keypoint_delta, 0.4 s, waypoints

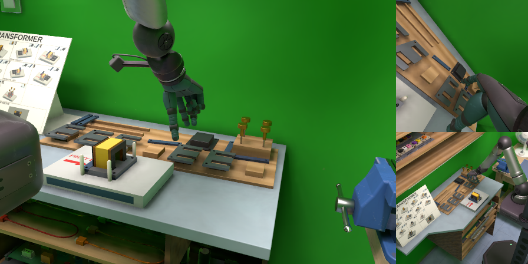R -18 252 708, 22 97 -8, 25 3 97, 96, tips 15 -12 123, 24 105 125, 6 106 125, -10 40 66, -21 39 59. Base. Camera 361, 2 34 94, 100 -6 0

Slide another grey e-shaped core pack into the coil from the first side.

R570550519498500500505499498t500499500i500501500m500500500r500500500l500500500 B500500500
